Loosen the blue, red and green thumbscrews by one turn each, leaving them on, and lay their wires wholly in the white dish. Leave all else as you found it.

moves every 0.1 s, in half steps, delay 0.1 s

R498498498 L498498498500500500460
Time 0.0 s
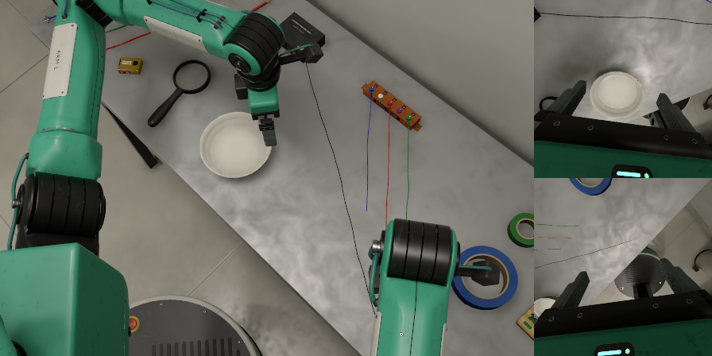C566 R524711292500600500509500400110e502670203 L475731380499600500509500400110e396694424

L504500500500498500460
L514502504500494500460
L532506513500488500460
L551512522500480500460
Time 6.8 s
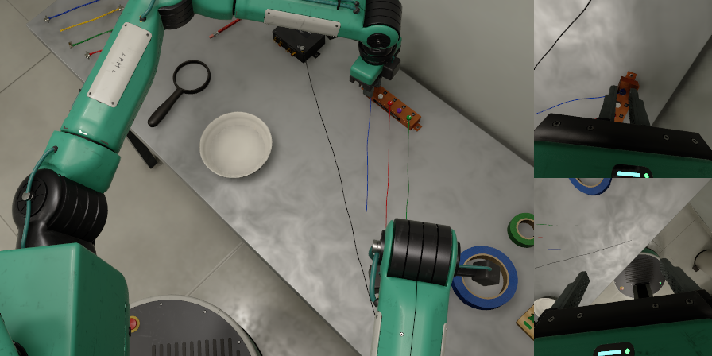C566 R524711292500600499509500400110e502670203 L526759408499600500557500582018e434686416

L496496500500506498500
L496492500500538498500
L498488498500576500500
L498492498502604500500e504502498
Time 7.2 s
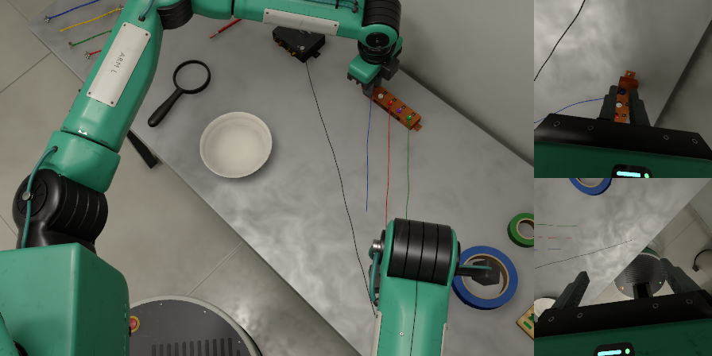C566 R524711293500600499509499400110e502670203 L526758409500600500571500571018e434686416

L500496498502618500500e504504498
L498496498500622500500
L498496498500624500500e504504498
L498498500500624500500
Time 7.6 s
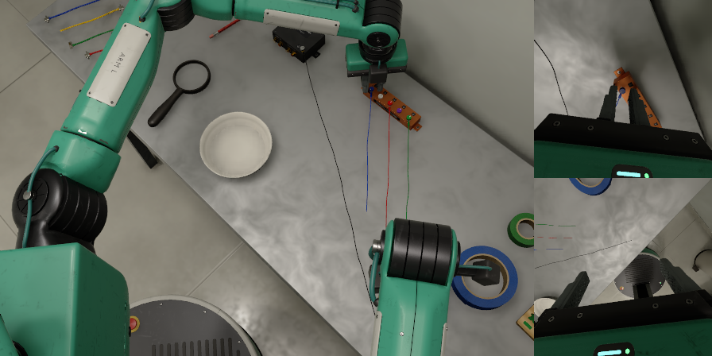C566 R524711293500600499509500400110e502670203 L526758408500600500600500495018e434688416

L498496498502624500500
L498498498502622500500e504504498
L498498498500624500500
L498496498500624500500e504502498
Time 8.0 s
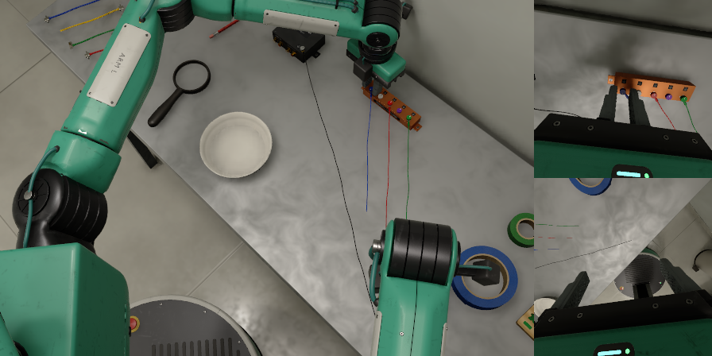C566 R524711293500600499509500400110e502670203 L526758409500600500559500419018e434688416

L498498498500624500500
L498502498500622500500
L498506498502616500500e504506498
L498502498502598498500
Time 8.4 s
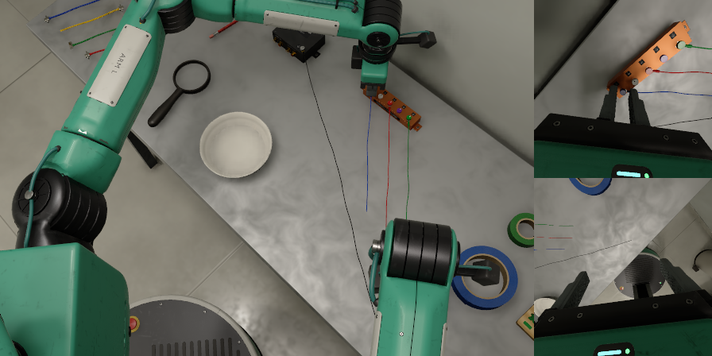C566 R524711293500600499509499400110e502670203 L526759409500600500466500406018e434690416

L498498498500574498482
L498498498500540500500
L498498498
L498498498500502500500
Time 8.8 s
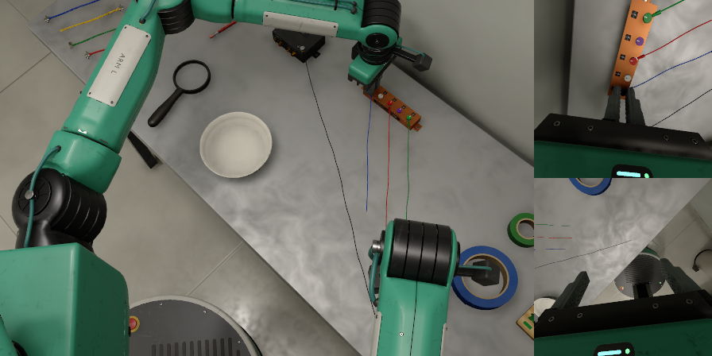C566 R524711292500600499509500400110e502670203 L526759408500600500436500423009e433690417

L498498498500494500500
L498498498500462500500e506494496
L498498498500424500500
L498498498500396500500
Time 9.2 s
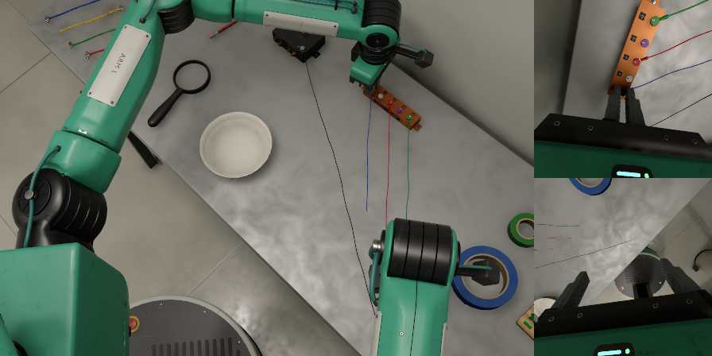C566 R524711293500600499509500400110e502670203 L526759408500600500458500409009e434690416

L498498498500382500500e508496496
L498498498500378500500
L498498498500378500500
L498498498498376500500e508494496
